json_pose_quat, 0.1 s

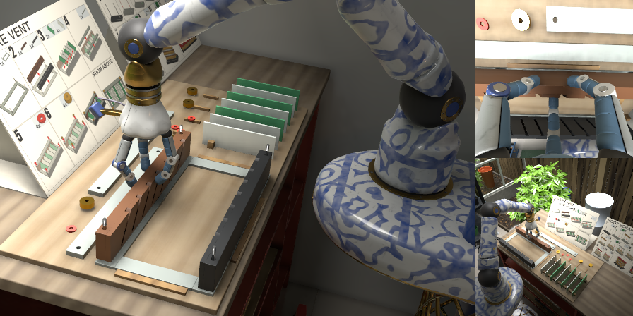R 520 184 79, -7 -1 -100, -47 -88 4, 42, tips 0 -33 146, 27 17 147, -19 10 149. Camera 147 1092 707, 19 -84 -51, -96 -28 9
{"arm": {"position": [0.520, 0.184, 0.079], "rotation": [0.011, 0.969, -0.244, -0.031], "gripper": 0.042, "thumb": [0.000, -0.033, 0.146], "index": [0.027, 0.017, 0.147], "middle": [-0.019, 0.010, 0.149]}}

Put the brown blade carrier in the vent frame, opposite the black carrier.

{"arm": {"position": [0.520, 0.184, 0.076], "rotation": [0.010, 0.969, -0.244, -0.031], "gripper": 0.027, "thumb": [0.000, -0.031, 0.145], "index": [0.021, 0.019, 0.145], "middle": [-0.008, 0.004, 0.143]}}
